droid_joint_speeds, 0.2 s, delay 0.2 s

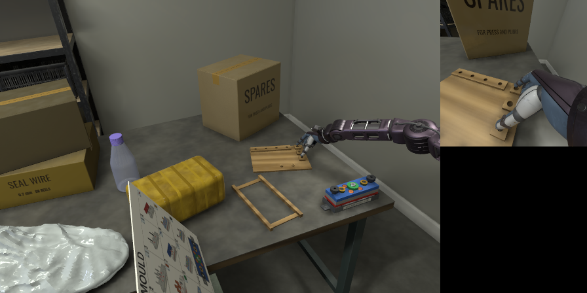R joints 90 38 -117 39 89 -26 80, 735 -375 31, 48 36 -80, 60 -80 0, 52, tips 12 -5 105, 13 83 106, 5 37 62, -8 34 55, -18 33 50. Torso joints 479. Base. Camera 295 687 741, 54 -66 -52, -80 -60 -7

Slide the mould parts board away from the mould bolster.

[-0.11, -0.01, 0.19, -0.15, 0.25, -0.03, -0.38, 0.35, 0.000, 0.000, 0.000, 0.000, 0.000, 0.000, 0.000, 0.000, 0.000, 0.000, 0.000, 0.000, 0.000, 0.000, 0.000, 0.000, 0.000, 0.000, 0.00]
